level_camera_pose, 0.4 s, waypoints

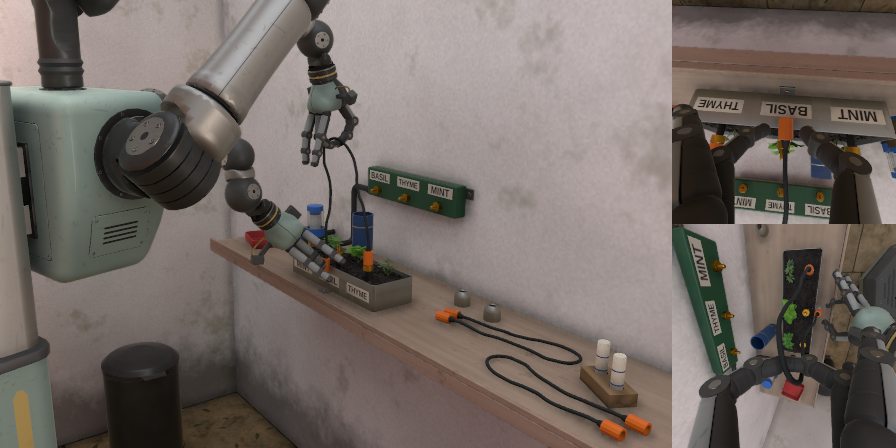R 8 200 1441, 22 96 17, -74 27 -62, 0, tips 0 -9 128, 23 89 140, 0 4 130, -23 78 145. L -46 451 1403, 61 72 33, -51 3 86, 33, tips 0 27 145, 23 -98 133, 0 -24 147, -23 -103 129. Base. Camera 1349, 0 25 97, 100 -1 0
R502550610522596517426527438000t500500500i500500500m500500500r500500500 L488613601561572533449503586033t500500500i500500500m500500500r500500500 B500500500

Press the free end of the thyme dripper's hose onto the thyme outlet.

R502550610522596516426527438000t500504497m500492495 L493614605558576530447507585018t500493500i500496496m500509500
